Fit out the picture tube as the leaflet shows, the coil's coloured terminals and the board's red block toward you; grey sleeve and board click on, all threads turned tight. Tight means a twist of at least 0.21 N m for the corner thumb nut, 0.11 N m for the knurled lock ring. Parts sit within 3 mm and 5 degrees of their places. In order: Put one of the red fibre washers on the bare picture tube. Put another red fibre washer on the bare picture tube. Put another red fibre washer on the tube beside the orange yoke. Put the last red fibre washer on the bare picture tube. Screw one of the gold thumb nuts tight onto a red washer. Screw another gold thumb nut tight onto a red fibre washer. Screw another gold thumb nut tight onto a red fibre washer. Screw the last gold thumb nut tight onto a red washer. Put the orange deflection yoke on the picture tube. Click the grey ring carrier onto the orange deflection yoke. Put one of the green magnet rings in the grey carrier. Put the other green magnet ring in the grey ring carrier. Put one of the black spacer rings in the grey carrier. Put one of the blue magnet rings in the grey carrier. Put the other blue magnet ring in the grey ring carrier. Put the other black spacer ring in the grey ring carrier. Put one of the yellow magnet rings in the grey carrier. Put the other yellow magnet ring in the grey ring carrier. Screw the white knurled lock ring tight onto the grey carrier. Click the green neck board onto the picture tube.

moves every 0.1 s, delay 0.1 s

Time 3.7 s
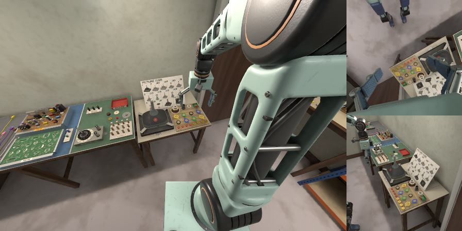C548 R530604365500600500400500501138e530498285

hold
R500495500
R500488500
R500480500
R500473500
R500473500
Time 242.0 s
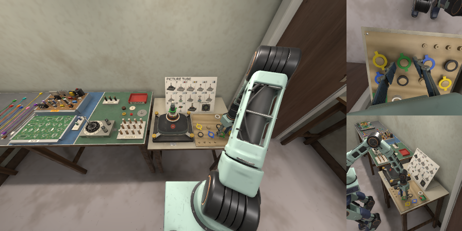C548 R590676366500600500406500466058e564532326

hold
R500499500500500500484
hold
R500500500
hold
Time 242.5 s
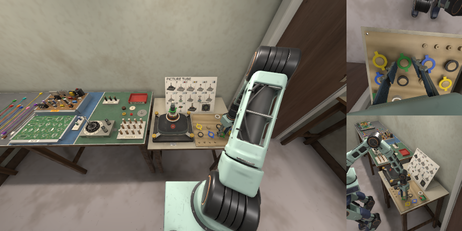C548 R590676366500600500406500466046e564532326

hold
hold
R500495500
R499488500
R497479501
R494471501500499500500
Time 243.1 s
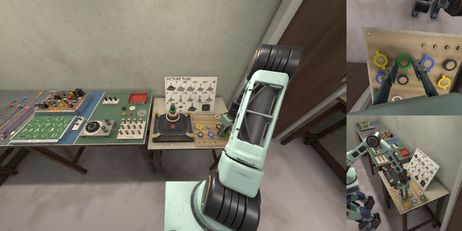C548 R590673366500600501406500466045e563530325

R487462502500497500500
R479457504500495500500
R472458505499492500500
R469460505499490501500
R465462506499489501500
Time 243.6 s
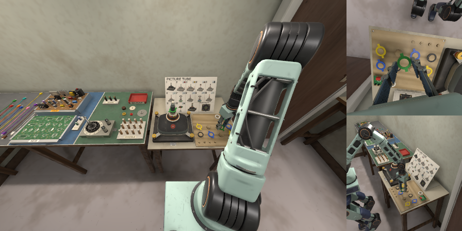C548 R581653368501600501409501459045e554517316

R463463507500489500500
R461466508500488500500
R461468507499488501500
R460469507499489501500
R458470507500489500500
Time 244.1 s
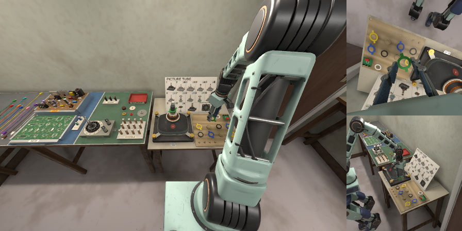C548 R560633372500600501420500440045e543508305

R458471507500488500500
R457472508500488501500
R457474508500489501500
R455474508500489500500
R454476508500488500500
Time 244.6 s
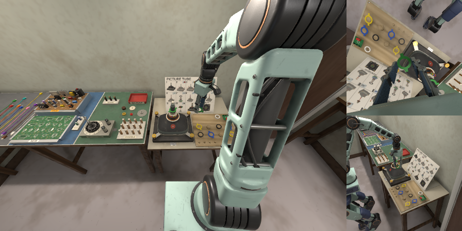C548 R537617376500600501435501424045e535504299

R453477509500488500500
R453480509500490501500
R454483509500491501500
R458489508500493500500
R463496506500496500500
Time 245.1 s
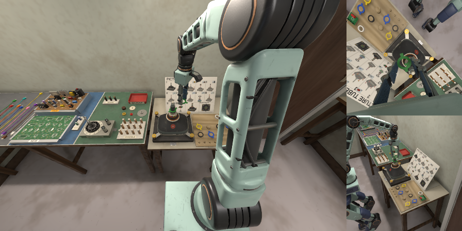C548 R511605381500600501452500412045e529504300

R474506504500498501500
R487514503
R496518502
R499519500
R500518500
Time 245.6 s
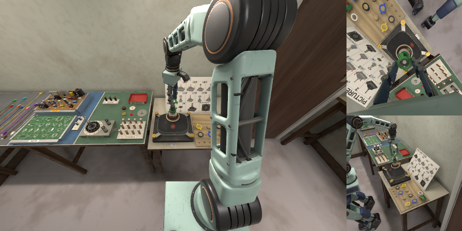C548 R499609383500600500456500410045e525507305

R501516500
R500510500
R500504500
hold
hold
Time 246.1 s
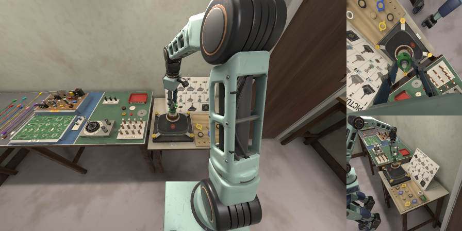C548 R499615383499600500456500410045e525508307

R500501499500499500500
R500502499
R500503500
R500505500
R500507500
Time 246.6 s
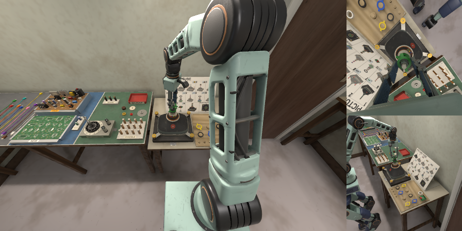C548 R499616383499600500456500410045e525509307

R500507500
R500510500
R500512500
R500513500
R500512500
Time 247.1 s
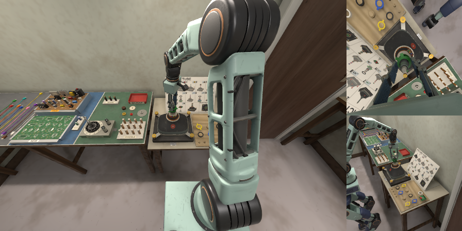C548 R499621383499600500456500410045e525510309

R500509500
R500504500
hold
R500500500
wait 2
R500500500500500500510
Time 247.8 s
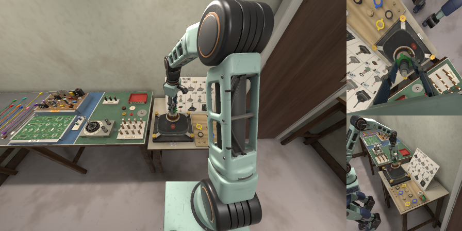C548 R499625383499600500456500410045e524511311

hold
hold
hold
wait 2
R500491500
R500481500
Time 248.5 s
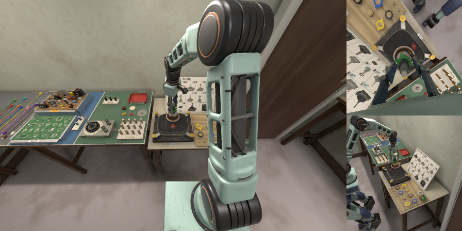C548 R499625383499600500456500410055e524511311

R500468500
R501459500500501500500
R503458499499503499500
R507463497499505499500
R517478495500507500500
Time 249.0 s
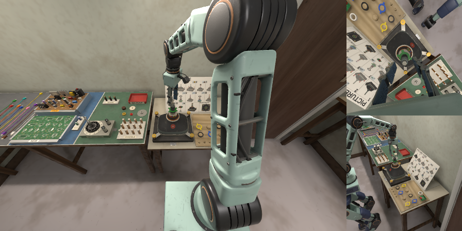C548 R500607383500600500454500411055e525507304

R528493492500508500500
R537509488499510500500
R540521487500512500500
R540530487500513500500
R538534488500513500500
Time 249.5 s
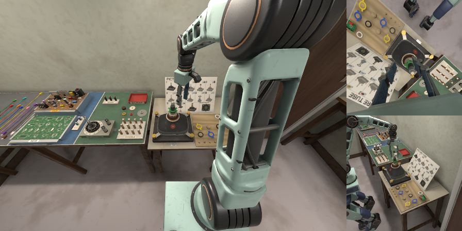C548 R516606378500600500440500420055e530503297

R536538489500513500500
R534539489500513500500
R531540490500513499500
R529542490500513499500e503508517
R526543491500513500500e503511520
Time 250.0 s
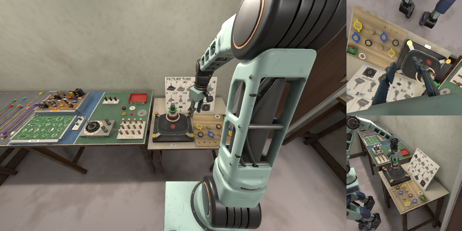C548 R535627371500600500422500438055e535504301

R524545492500513500500
R522546493500513499500
R518547494500512499500
R515549495500509500500
R511546497501506500500
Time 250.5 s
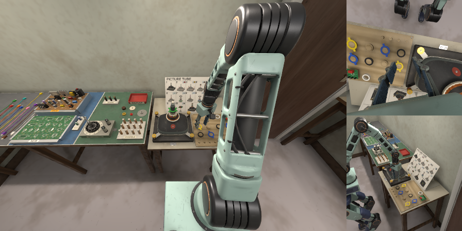C548 R548652367500600500409500459055e538513314

R506536498501504500500
R502525499
R500513500
R500504500
hold
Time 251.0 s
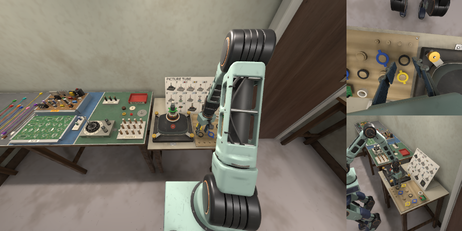C548 R551670366500600500406500465055e542523325

hold
R500504500
R500509500
R500511501
R500510501
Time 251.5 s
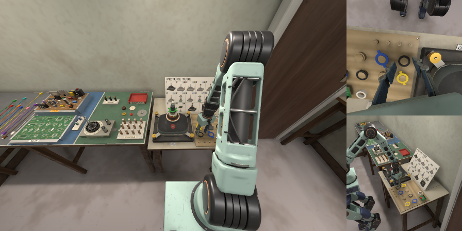C548 R551672366500600500406500465055e542524326

R500507500
R500505499
R500503500
hold
R500500500
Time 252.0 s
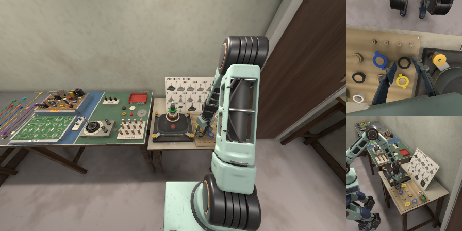C548 R551676366500600500406500465055e543527328

R500500500500500500484
R500500500
hold
hold
hold
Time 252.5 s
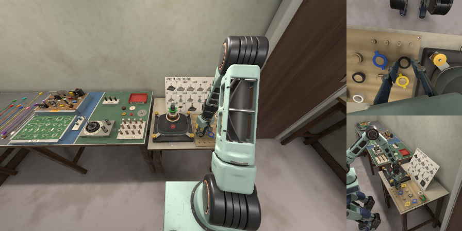C548 R551676366500600500406500465042e543527328

hold
R500495500
R499488500
R499478500
R498470500
R495460502
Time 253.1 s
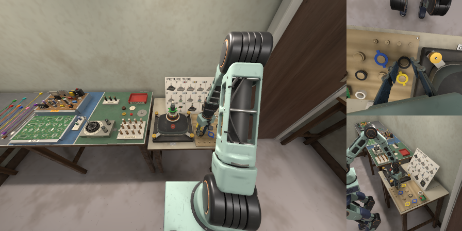C548 R551670366500600501406500465042e542523325

R492453503
R488451504
R485451505
R481453506
R477454508
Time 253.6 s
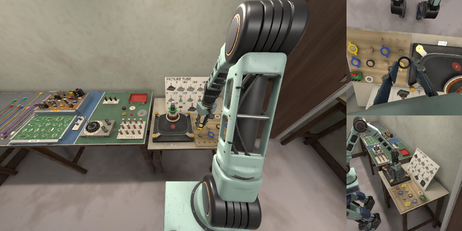C548 R546646368500600501406500465042e536510310

R474456509
R472458510
R469460510
R466462511
R464465512
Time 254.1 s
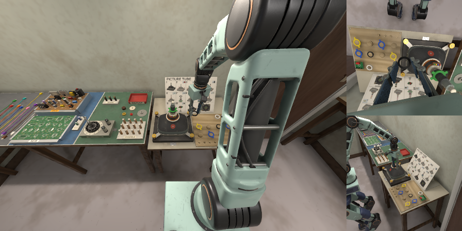C548 R531621373500600501406500465042e531503298

R462468513
R459471514
R458477513
R461487512500500500500
R467497511
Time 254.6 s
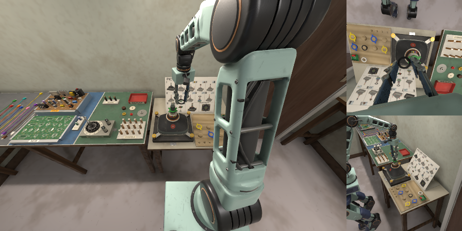C548 R510604380500600500406500465042e525504298

R478507508
R490516504
R497519501
R499520500
R500519500
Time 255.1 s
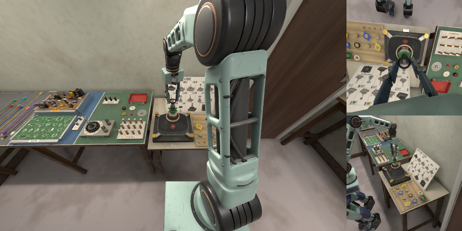C548 R499609383500600500406500465042e521507304

R500517500
R500509500
R500503500
hold
hold
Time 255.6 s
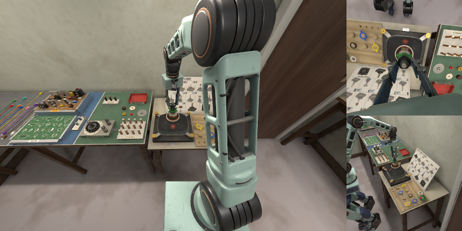C548 R499615383500600500406500465042e520508306

R501501500
R501503500
R500505500
R500505500
R500506500
R500507500
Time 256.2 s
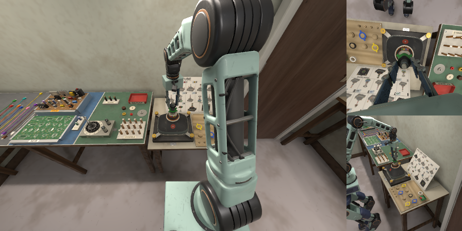C548 R499617383500600500406500465042e520509307

R500509500
R500511500
R500512500
R500511500
R500508500
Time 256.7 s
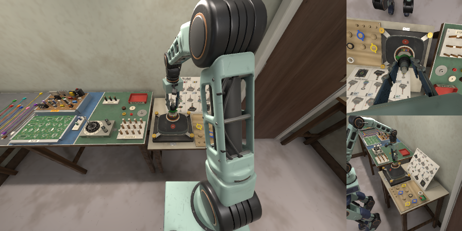C548 R500622383500600500406500465042e520510309

R500504500
hold
hold
R500500500500500500510
hold
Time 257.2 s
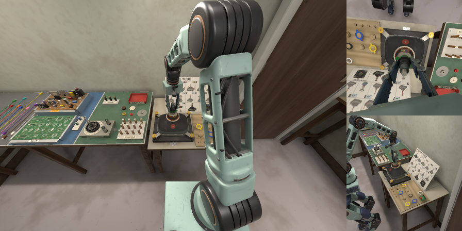C548 R500625383500600500406500465042e520511309

hold
hold
hold
hold
R500491500
R500481500500500500505
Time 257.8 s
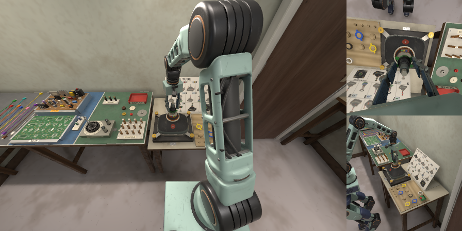C548 R500624383500600500406500465052e520511309

R500469500
R500461500
R503462499
R509470498
R521482495
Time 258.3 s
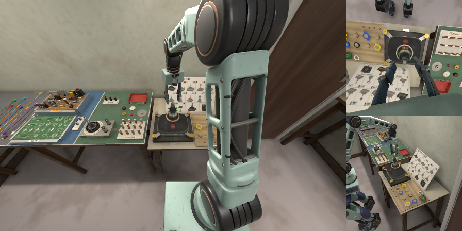C548 R500606383500600500406500465057e521507303

R533495492
R542507491
R546515490
R547521489
R545524490
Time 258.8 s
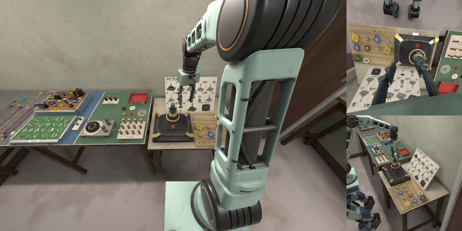C548 R521608378500600500406500465057e528503298

R543527491
R541529491
R540531490e507504509
R539533491
R536535492
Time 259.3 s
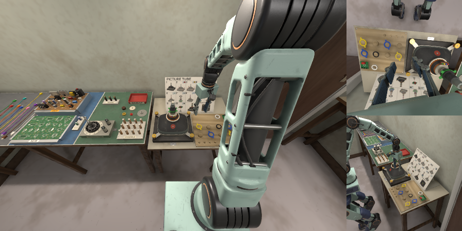C548 R544624372500600500406500465057e534504300

R536537492
R534540492
R531541493
R527543493
R523544494
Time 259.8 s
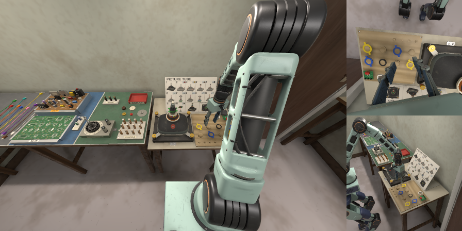C548 R563646368500600500406500465057e542511310

R519545496
R514544497
R508535498
R504525499
R501513500
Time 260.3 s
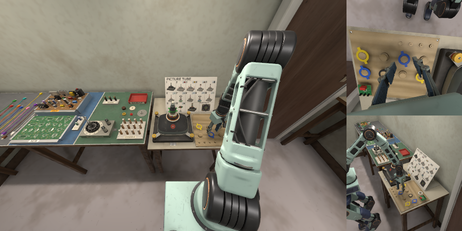C548 R571668366500600500406500465057e551523323

hold
hold
hold
R499505500
R499509500500499500500
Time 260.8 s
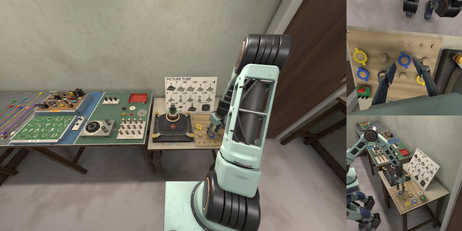C548 R571670366500600500406500465057e552525325

R499510501
R500509500
R500508500
R500506500
R500503500
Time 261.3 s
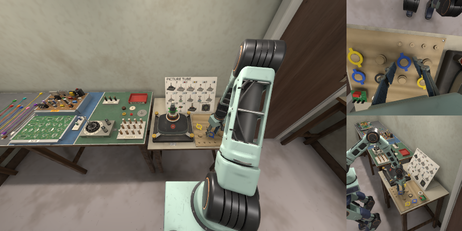C548 R570675366500600500407500464057e553528327

hold
R501500500500500500485
hold
R500500500
hold
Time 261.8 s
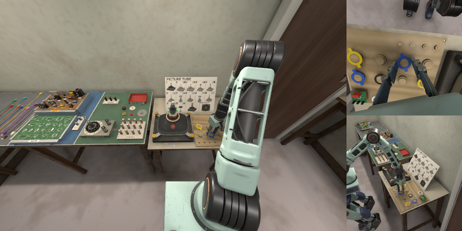C548 R571676366500600500407500464045e553529328

hold
hold
R500494500
R500487500
R498479500500501500500
R495472501500502500500
